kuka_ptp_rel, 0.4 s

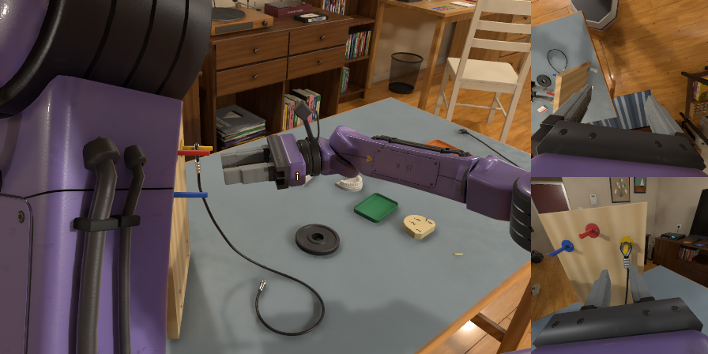R joints 86 16 79 47 24 -64 92, 667 53 1028, 7 99 -10, 99 -6 10, 34. L joints 157 -14 -44 68 72 -129 13, 477 361 1283, 0 0 -100, 0 100 0, 94. Torso joints 722. Camera -12 167 1437, 82 -21 -53, -23 -97 4

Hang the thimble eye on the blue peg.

R: PTP_REL {A1 -2.90, A2 -0.22, A3 3.21, A4 0.30, A5 0.53, A6 4.18, A7 -1.07}
L: PTP_REL {A1 -0.06, A2 0.09, A3 0.02, A4 -0.15, A5 0.02, A6 -0.08, A7 0.09}
